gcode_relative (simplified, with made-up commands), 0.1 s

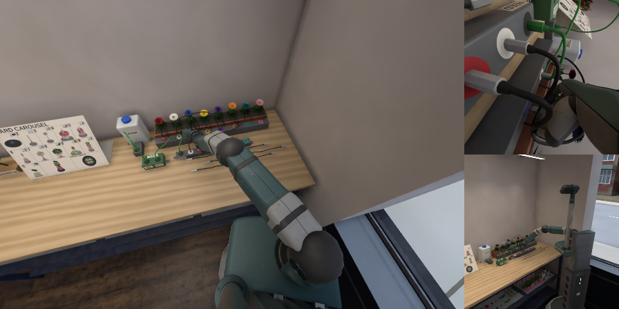R 658 547 84, 84 5 -54, -2 100 7, 1, tips 16 35 106, 19 57 108, 6 45 63. Base. Head 10 57. Camera 7 184 894, 53 9 -84, 17 -99 0

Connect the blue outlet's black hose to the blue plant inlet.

G91 G1 X-0.1 Y0.0 Z-2.0 A0.0 B0.0 C0.0 S0.5
M100 (thumb) 0.5 2.4 -1.2
M100 (index) 1.3 -0.9 -1.6
